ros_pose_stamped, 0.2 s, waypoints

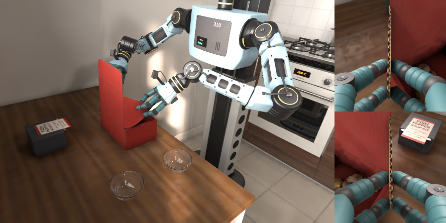R 520 -180 175, 68 37 -63, 49 -87 1, 0, tips 19 -6 130, 19 8 131, -19 8 131, -19 -6 130. L 520 81 175, 69 -37 -62, -48 -88 -1, 0, tips 18 6 131, 19 -8 132, -19 -8 130, -19 6 130. Base. Camera 949 720 588, -57 -67 -48, -78 62 6
right_pose: {position: {x: 0.5196, y: -0.1802, z: 0.1750}, orientation: {x: -0.873, y: -0.231, z: -0.417, w: 0.104}}
right_gripper: {position: 0.0000}
right_thumb: {thumb_x: 0.0185, thumb_y: -0.0064, thumb_z: 0.1304}
right_index: {index_x: 0.0186, index_y: 0.0077, index_z: 0.1310}
right_middle: {middle_x: -0.0186, middle_y: 0.0079, middle_z: 0.1308}
right_ring: {ring_x: -0.0186, ring_y: -0.0063, ring_z: 0.1304}
left_pose: {position: {x: 0.5199, y: 0.0806, z: 0.1750}, orientation: {x: 0.872, y: -0.227, z: 0.422, w: 0.101}}
left_gripper: {position: 0.0000}
left_thumb: {thumb_x: 0.0182, thumb_y: 0.0058, thumb_z: 0.1311}
left_index: {index_x: 0.0186, index_y: -0.0080, index_z: 0.1316}
left_middle: {middle_x: -0.0186, middle_y: -0.0084, middle_z: 0.1302}
left_ring: {ring_x: -0.0186, ring_y: 0.0060, ring_z: 0.1298}
base: {forward: 0.0000, left: 0.0000, turn_left: 0.000}

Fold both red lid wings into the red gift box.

right_pose: {position: {x: 0.5148, y: -0.1679, z: 0.1735}, orientation: {x: -0.887, y: -0.142, z: -0.435, w: 0.061}}
right_thumb: {thumb_x: 0.0186, thumb_y: 0.0019, thumb_z: 0.1268}
right_index: {index_x: 0.0186, index_y: -0.0055, index_z: 0.1249}
right_middle: {middle_x: -0.0186, middle_y: -0.0047, middle_z: 0.1248}
right_ring: {ring_x: -0.0186, ring_y: 0.0040, ring_z: 0.1256}
left_pose: {position: {x: 0.5151, y: 0.0681, z: 0.1734}, orientation: {x: 0.886, y: -0.138, z: 0.438, w: 0.058}}
left_gripper: {position: 0.0002}
left_thumb: {thumb_x: 0.0182, thumb_y: -0.0033, thumb_z: 0.1272}
left_index: {index_x: 0.0186, index_y: 0.0071, index_z: 0.1247}
left_middle: {middle_x: -0.0186, middle_y: 0.0027, middle_z: 0.1255}
left_ring: {ring_x: -0.0186, ring_y: -0.0031, ring_z: 0.1256}
base: {forward: -0.0001, left: 0.0001, turn_left: 0.000}
